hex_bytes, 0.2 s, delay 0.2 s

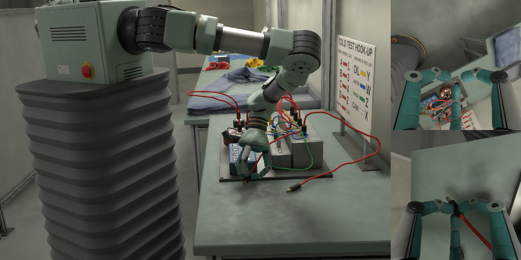R 117 509 1127, -28 82 -49, 41 57 71, 12, tips 0 -13 130, 13 6 132, -13 6 132. L -252 150 1714, 12 97 23, -7 -22 97, 22, tips 0 19 133, 16 -9 133, -17 -10 133. Base. Camera 561, -2 29 96, 100 8 0

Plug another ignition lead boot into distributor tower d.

7F27B379C800800800FF780080F7FF7F38007F380D8007FF800800800800800800D6B800800800800800800800800800800800800
